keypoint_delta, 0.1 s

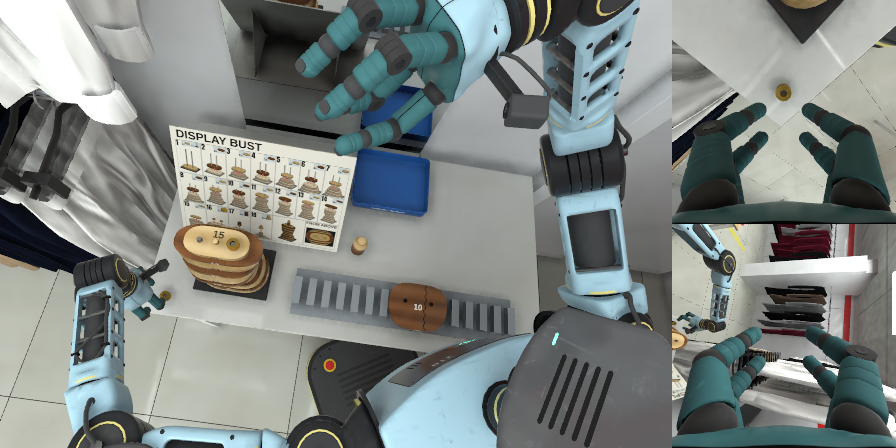R 21 240 182, -86 25 -45, -23 -97 -10, 44, tips 19 -30 131, 19 30 131, -19 30 131, -19 -30 131. L -355 929 139, 1 100 -1, 59 -1 -81, 36, tips 19 26 131, 19 -26 131, -19 -26 131, -19 26 131. Base. Camera 1006, 9 94 34, 100 -9 0

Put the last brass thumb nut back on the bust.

R500500500501504501499496500i500500500m500501500r500499500 L500511499501501497494500504t500500500i500501500m500500500r500500500 B500500500
